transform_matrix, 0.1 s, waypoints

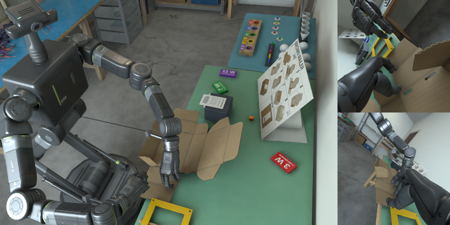R 500 -243 882, 8 49 -87, 14 86 50, 45, tips 15 17 124, 24 77 126, 6 77 125, -10 40 66, -22 39 60. L 589 -136 821, 22 3 -97, 0 100 3, 45, tips 15 -17 125, 24 -77 125, 7 -77 125, -10 -40 66, -21 -39 60. Base. Camera 873 -703 1825, -30 64 -70, 94 34 -9
right matrix: -0.987 0.139 0.080 0.500 0.160 0.855 0.493 -0.243 0.000 0.499 -0.866 0.882; gripper: 0.045; thumb: 0.015 0.017 0.124; index: 0.024 0.077 0.126; middle: 0.006 0.077 0.125; ring: -0.010 0.040 0.066; little: -0.022 0.039 0.060
left matrix: -0.975 0.003 0.222 0.589 0.010 1.000 0.030 -0.136 -0.222 0.031 -0.975 0.821; gripper: 0.045; thumb: 0.015 -0.017 0.125; index: 0.024 -0.077 0.125; middle: 0.007 -0.077 0.125; ring: -0.010 -0.040 0.066; little: -0.021 -0.039 0.060
base: 0.000 0.000 0.000

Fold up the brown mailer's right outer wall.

right matrix: -0.986 0.139 0.088 0.500 0.164 0.838 0.520 -0.243 -0.002 0.528 -0.849 0.847; thumb: 0.014 0.017 0.124; ring: -0.010 0.040 0.064; little: -0.020 0.039 0.060
left matrix: -0.975 0.003 0.222 0.589 0.010 0.999 0.031 -0.136 -0.222 0.032 -0.975 0.819; gripper: 0.046; index: 0.025 -0.078 0.125; ring: -0.010 -0.040 0.065; little: -0.021 -0.039 0.059
base: 0.001 0.000 0.000
